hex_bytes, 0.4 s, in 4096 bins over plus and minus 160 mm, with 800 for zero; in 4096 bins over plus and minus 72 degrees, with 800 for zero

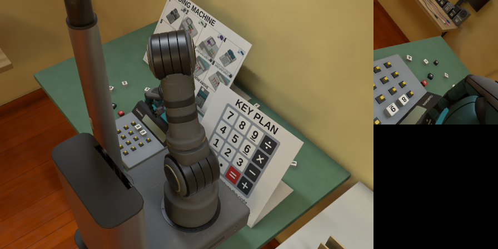R -89 967 911, 0 100 -1, -71 0 70, 6, tips 13 25 104, 13 51 105, 5 37 53. Base. Camera 1101, 1 75 66, 100 -1 0

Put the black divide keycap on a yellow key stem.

9897EBA6F8047F68A0FFF800800800800800800800800800800800800
